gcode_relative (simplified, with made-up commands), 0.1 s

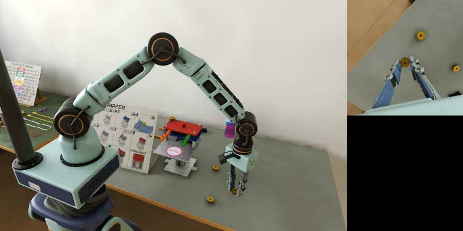R 237 -517 93, 1 0 -100, 45 89 0, 25. Base. Camera -457 -562 743, 81 35 -46, 40 -92 0

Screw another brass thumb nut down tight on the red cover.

G91 G1 X10.2 Y16.5 Z17.5 A0.1 B0.1 C9.6 S14.7
